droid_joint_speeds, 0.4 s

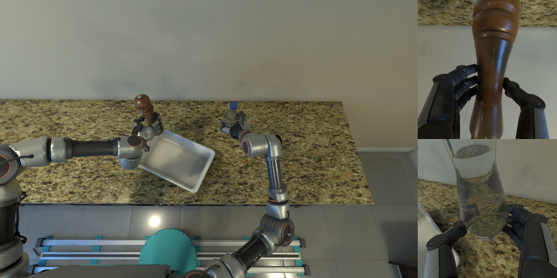R joints 41 54 -16 91 -112 64 -99, 702 -403 219, 76 27 -59, 34 -94 0, 57, tips 0 -39 145, 23 33 147, 0 35 147, -23 34 147. L joints 119 3 -121 94 -139 61 -159, 702 -37 246, 92 -13 -36, 14 99 0, 38, tips 0 33 145, 23 -25 147, 0 -22 146, -23 -20 146. Torso joints 749. Base. Camera 266 -291 1020, 40 -1 -92, 0 -100 1

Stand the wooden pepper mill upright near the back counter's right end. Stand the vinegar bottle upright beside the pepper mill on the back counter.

[0.00, 0.00, 0.00, 0.01, 0.00, 0.00, 0.01, 0.67, 0.000, 0.000, 0.000, 0.000, 0.000, 0.000, 0.000, 0.000, 0.000, 0.000, 0.000, 0.000, 0.00, 0.00, 0.00, 0.01, 0.00, 0.00, 0.00, 0.82, 0.000, 0.000, 0.000, 0.000, 0.000, 0.000, 0.000, 0.000, 0.000, 0.000, 0.000, 0.000, 0.000, -0.003, -0.328, 0.003]
